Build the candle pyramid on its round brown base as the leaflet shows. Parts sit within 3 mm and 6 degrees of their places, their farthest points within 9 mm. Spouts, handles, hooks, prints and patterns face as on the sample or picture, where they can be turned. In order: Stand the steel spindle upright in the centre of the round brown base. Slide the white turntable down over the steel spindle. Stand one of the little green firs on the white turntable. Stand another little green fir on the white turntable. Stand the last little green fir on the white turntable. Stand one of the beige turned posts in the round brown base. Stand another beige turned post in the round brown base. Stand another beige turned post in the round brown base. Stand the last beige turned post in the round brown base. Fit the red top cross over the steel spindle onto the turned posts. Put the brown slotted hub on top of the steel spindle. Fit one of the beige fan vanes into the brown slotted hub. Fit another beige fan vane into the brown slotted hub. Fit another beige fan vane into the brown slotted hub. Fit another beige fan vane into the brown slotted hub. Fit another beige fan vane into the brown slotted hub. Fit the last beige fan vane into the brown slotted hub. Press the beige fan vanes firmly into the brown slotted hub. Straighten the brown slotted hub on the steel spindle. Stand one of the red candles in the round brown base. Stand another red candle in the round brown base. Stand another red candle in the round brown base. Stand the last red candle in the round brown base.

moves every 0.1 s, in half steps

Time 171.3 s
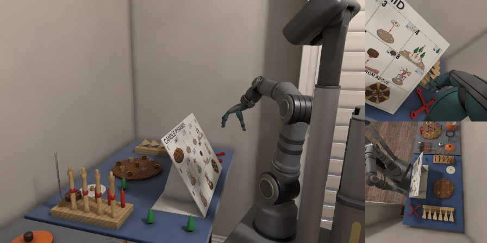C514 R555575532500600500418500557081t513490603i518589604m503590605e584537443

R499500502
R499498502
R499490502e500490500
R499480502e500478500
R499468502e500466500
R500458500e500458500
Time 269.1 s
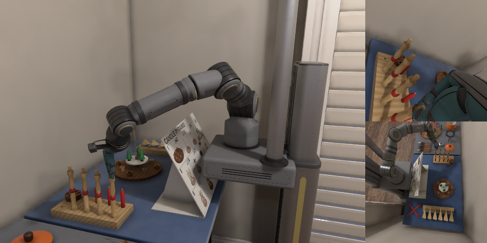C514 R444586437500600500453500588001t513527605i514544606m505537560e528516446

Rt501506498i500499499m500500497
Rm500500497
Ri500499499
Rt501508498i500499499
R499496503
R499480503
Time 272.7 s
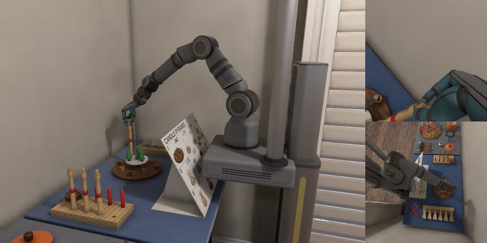C514 R436578555500600499402500520001t513529604i513548606m505537557e521491520

R497502502
R495506503
R493510504
R493512504
R498512504
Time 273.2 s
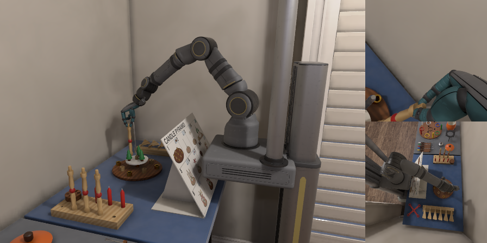C514 R435579556500600499402500520001t513529604i513548606m505537557e520492520

R499512503
hold
R500504500
hold
hold
R505506497502500503500t501507498i502492497
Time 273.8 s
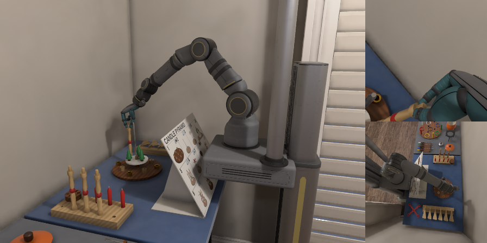C514 R435580556500600500402500520001t513529604i513548606m505537557e519493521

R509508492506500506500t501509498i502491497m500500498
R510516493t501510497i502490496
R505524497504500502500m500500498
R502530499m500500498
R500532500m500501498
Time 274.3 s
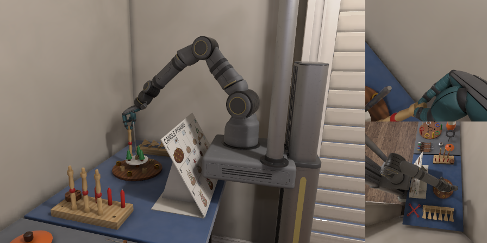C514 R436582555496600503402496521000t512531604i514548606m505537554e521492522

R500528500
R500522500
hold
hold
R502508499t502506498i501492497
R502502499500500500500t500502499i500497499
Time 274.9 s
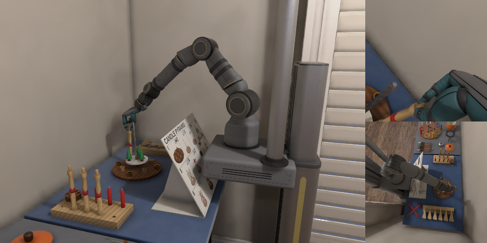C514 R436584555497600503402496521000t512530604i514548605m505538553e520493523

R502500499t500499500i500501500
Rt500499500i500502500
Rt500498500i500502500
Rt500498500i500502500
Rt500494500i499507500m500500501
Rt501493501i499508500m500501503
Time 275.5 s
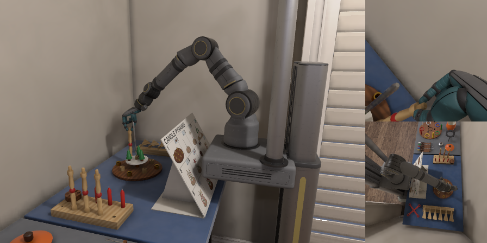C514 R436584555496600503402496521005t512527604i514552605m505538553e521492523

Rm500499506
Rt500498500i499502500m500497505
R500488500i499499500m500499505
R500468500m500499503
R498448487500498500500
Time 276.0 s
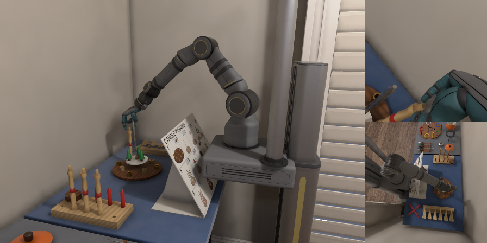C514 R436582555496600503402496521012t512523604i512557606m505536560e522492522

R495438465500496500500i500499500m500500502
R487436431499492498500
R478444396499490498500
R472456369499488498500m500501501
R472470355499486498500
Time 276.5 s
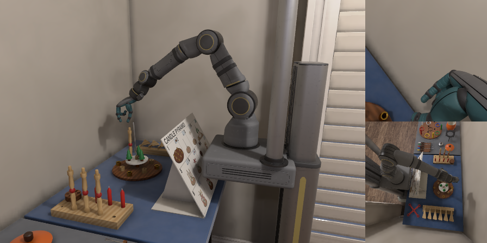C514 R433569538497600503401496515011t512523604i513556606m505536562e525486510

R475480353499482498500
R478490350499480498500
R486498350498480497500
R492504349498480497500
R499506349496480498500
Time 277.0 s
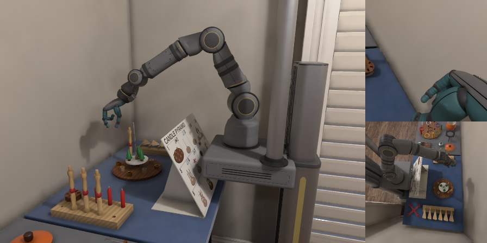C514 R428567503498600502400498500011t512523604i513556606m505537563e525485498

R503508348497480499500
R506508349499482498500
R509508349499482498500
R512508350499482498500
R514514350499484498500
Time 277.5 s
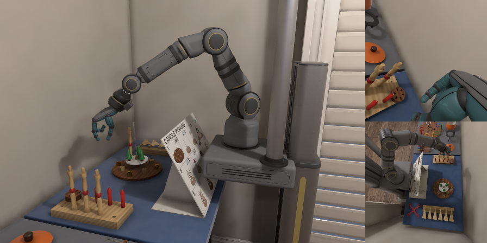C514 R430569468500600501401500485011t512523604i513556606m505537563e524486487

R513522358499486498500
R512534371499488498500
R510540404500492500500
R507540442498494501500
R503530476
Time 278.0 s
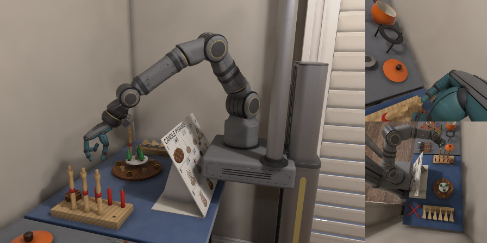C514 R432576442500600501403500477011t512523604i513556606m505537563e522492475

R501516494
hold
hold
hold
hold
R498518504
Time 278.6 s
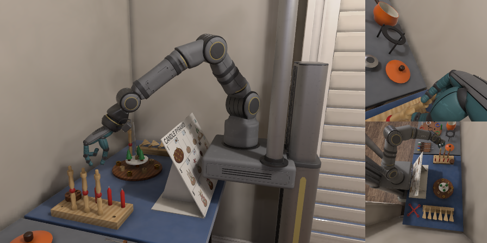C514 R432578441500600500403500477011t512523604i513556606m505537563e521493474

R498534504
R498542504
R499536503
R501522504
hold
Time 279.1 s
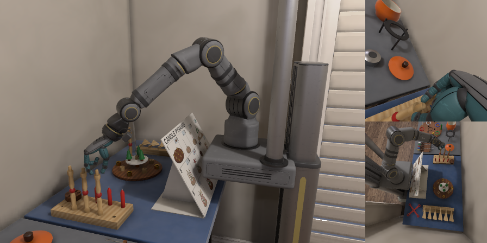C514 R432586441500600500403500477011t512523604i513556606m505537563e519496473

hold
hold
Rt500502501i500496500
Rt500504501i500494500
Ri501494500
Rt500506500i501494500
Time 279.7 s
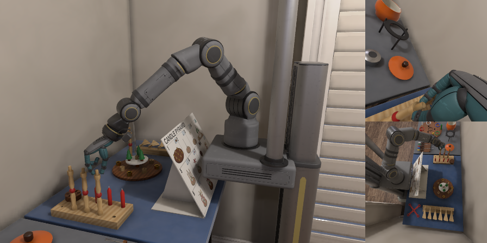C514 R432586441500600500403500477005t512526605i513551606m505537563e519496473

Rt500507500i501494500
Rt500507500i500494500
Rt500503499i500496499
Rt501506497i501493497m500500499
Rt501508497i501491496m500500497
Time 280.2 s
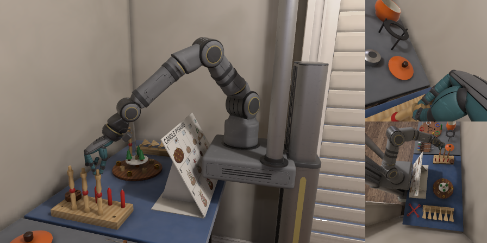C514 R432586441500600500403500477001t512528605i514545606m505537562e519496473

Ri501494497
Ri501496497m500500497
Ri501497498m500500497
hold
Ri501494497m500500497
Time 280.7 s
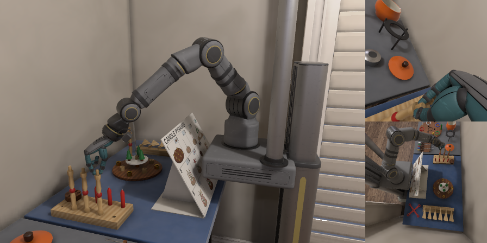C514 R432586441500600500403500477000t512530605i514548606m505537558e519496473

R500496500
R500480500
R499458503i501492498m500500498
R498434511500502500500
R497418524500504500500e529472514
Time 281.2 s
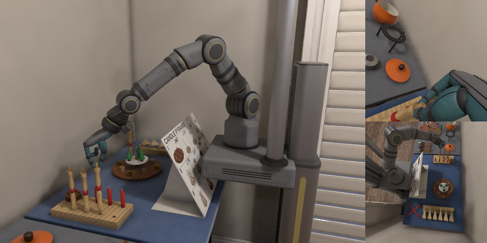C514 R432578442500600500403500477000t512530605i513548606m506537555e521493474

R493408553500508500500e531468528
R488408586500512500500
R480424617500516500500
R475446635500518500500
R473472642500520500500
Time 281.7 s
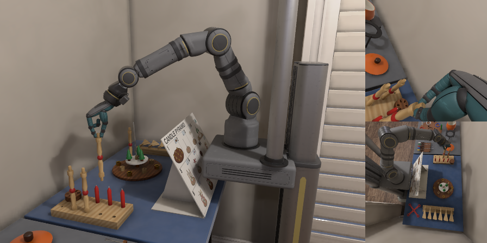C514 R428561464500600500401500488000t512530605i513548606m506537554e526487483

R473492646500522500500
R479510647500522500500
R484524648500522500500
R493532647500522500500
R504536645500522500500
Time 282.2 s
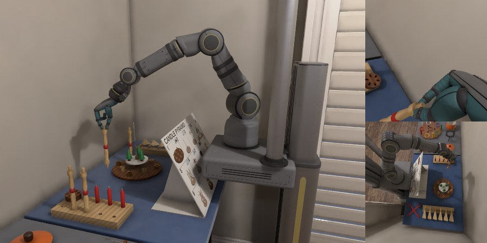C514 R424565497500600499400500505000t512530605i513548606m506537554e523487493

R514534645500520500500
R524532643502518499500
R528534631502516499500
R529536611500514500500
R520538576500510500500
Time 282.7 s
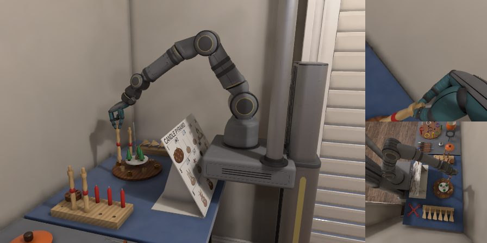C514 R430573526500600500402500518000t512530605i513548606m506537554e521487503

R512534543
R504522517
R502510506
hold
hold
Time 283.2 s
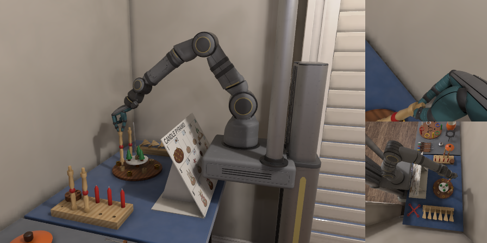C514 R431577530500600500402500519000t512530605i513548606m506537554e520488507

hold
R498508501
R497516502
R497520502
R498516504
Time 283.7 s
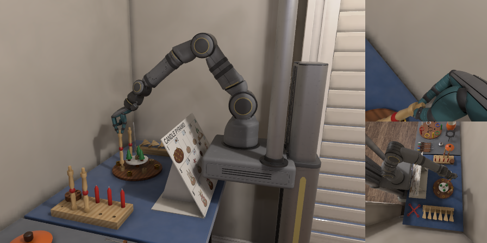C514 R430580530500600500402500519000t512530605i513548606m506537554e519489507

R501510502
hold
R500502500
hold
hold
R502508499500500500500t502509497i502491496
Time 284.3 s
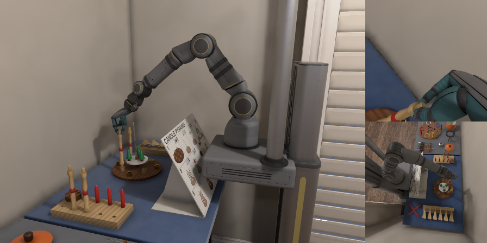C514 R430580530500600500402500519000t512530605i513548606m506537554e518490508

R503512498501500502500i502490496m500501499
R504518499t502510497
R503524501
R501528502m500500499
R500528500
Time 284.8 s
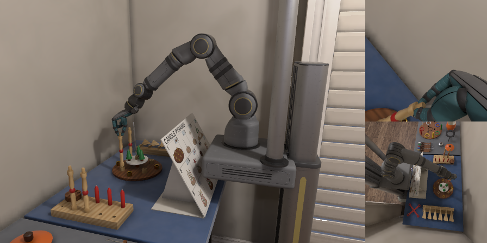C514 R430582530499600501402499520000t512530605i514547605m506538554e518490508

hold
R502518499
hold
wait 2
R501506502t502507498i501492498
R501500502500500500500t500502499i500497499
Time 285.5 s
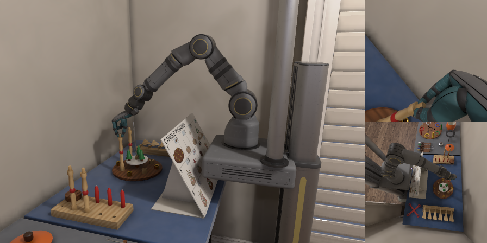C514 R430584530499600501402499519000t512530605i514547606m506538553e517491509

R501498502t500499500i500501500
Rt500499500
Rt500498500i500502500
R500500500t500498500i500502500
Rt500494500i499506500m500500501
Ri499507500m500500503
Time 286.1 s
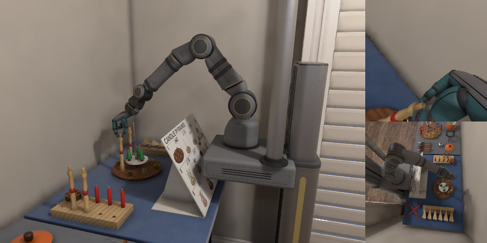C514 R431584530499600501402498520008t512525605i513552606m506538553e518490509

Rm500500504
Rm500499507
Rt501501500i500499500
R501488502t501500500i500500499m500500503
R501468502m500500502
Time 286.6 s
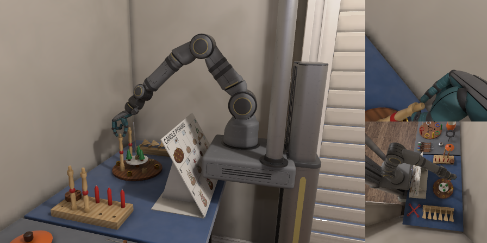C514 R431582530499600501402498520011t513523605i513556605m506537560e518490509

R498456487500498500500i500501500
R493458464500494500500
R486466430500488500500m500500501
R478472396500480500500
R473476371500474500500
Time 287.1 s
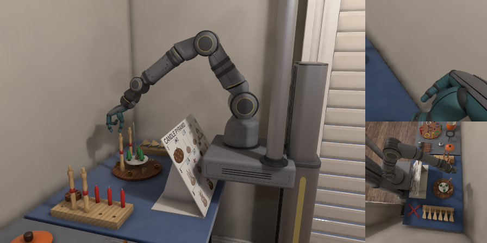C514 R428574516498600501401498511012t513523605i513557606m506537562e521488502

R470478359500468500500
R469484354500464500500
R469488354499460498500
R475492353499458498500
R484494351499458498500e479516466
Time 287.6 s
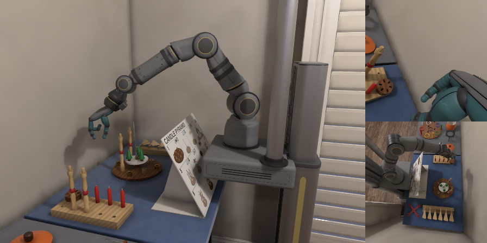C514 R421571482499600501402499481012t513523605i513557606m506537562e518490495

R493498350500460500500
R497502350500462500500
R497512360497466499500
R496522372497472499500
R497530403497480499500
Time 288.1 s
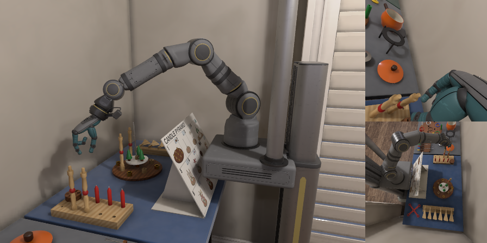C514 R420574450500600500410500456012t513523605i513557606m506537562e512495486

R498532441500488500500
R500526476
R500514493
hold
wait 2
R501500504
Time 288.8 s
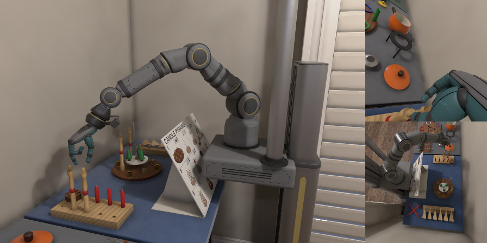C514 R420578444500600500412500452012t513523605i513557606m506537562e509499483

R501516504
R501534504
R501542504
R501536504
R502520503
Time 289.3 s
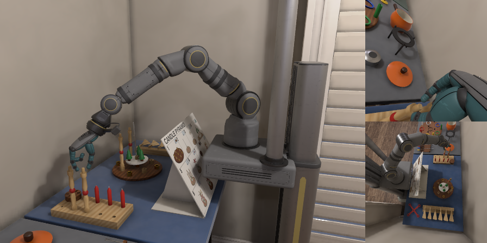C514 R420585445500600500412500452012t513523605i513557606m506537562e507501483

R501508502
hold
hold
hold
Rt500506500i500494500
hold
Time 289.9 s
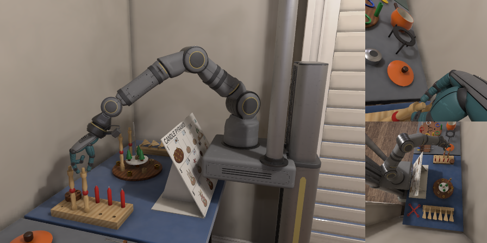C514 R420586444500600500412500452008t513525605i513554606m506537562e507502483

Ri500494500
Rt500505500i501494500
Rt500505500i501494500
Rt500505500i501494500
Rt500503498i500495498
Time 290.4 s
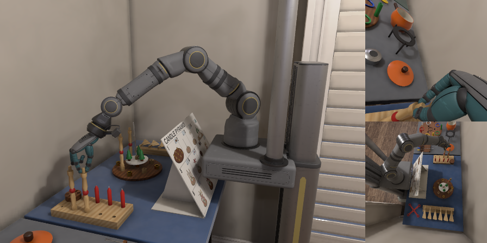C514 R420586444500600500412500452001t513529605i514549607m506537562e507502483

Rt500507497i501492496m500500498
Rm500500497
Rt501510497i502492497
Rt501508498i501493498m500500497
Rt501506499i501495499m500500497
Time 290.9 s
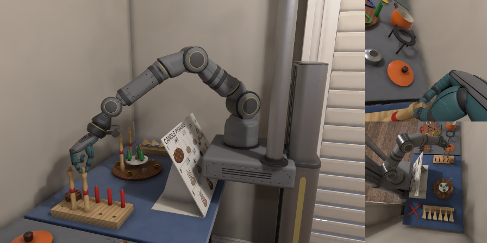C514 R420586444500600500412500452000t513530604i514548606m506537558e507502483

Ri500494499
hold
R499488503
R499468503
R503442505
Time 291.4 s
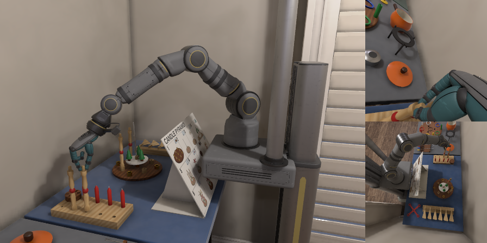C514 R420583445500600500412500452000t513530605i513548606m506537557e508501483

R508422512497500499500
R524410532496500501500
R542404561494500502500
R559412588491498504500
R571430609489498505500
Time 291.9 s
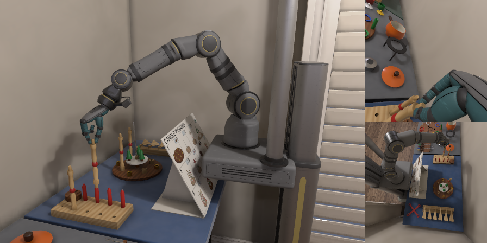C514 R428563456498600495412496452000t513530605i513548606m506537557e519489491

R576452623489496505500
R575470633491496504500t501507498i501493498
R573486636494494502500t501508497i501492497
R570500639499494498500t502509497i502491497m500500499
R565510639502494496500m500500498
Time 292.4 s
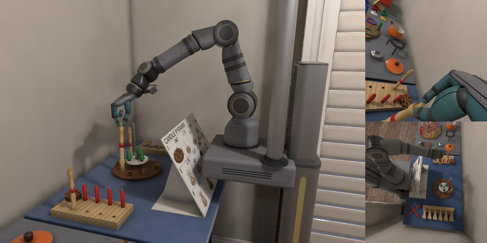C514 R445558485496599491414491449000t513530605i514548606m506537556e537480503

R561520640507494496500
R555532639508494494500i501491497
R549546636510494493500
R538558627510496493500
R525568611509496496500t501506499i501493498e463518535
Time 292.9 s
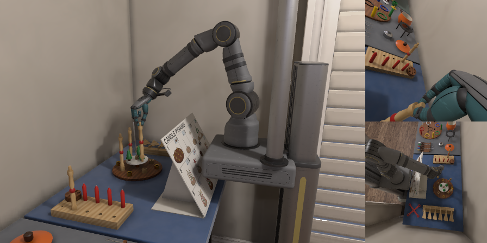C514 R456567516499600497416498445000t513530605i514548606m506537555e539480508

R510568583i501494498m500500501
R502558549503498498500
R497538524t501507498m500500502
hold
hold
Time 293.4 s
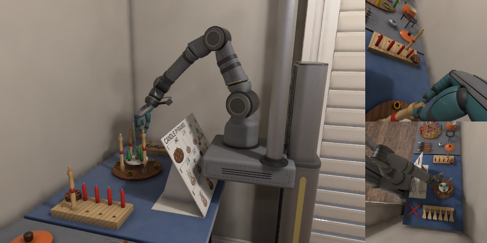C514 R456577525501600499417500444000t513530605i514548606m506537557e532484514

Rt501506498
hold
hold
R496504498
R493506497
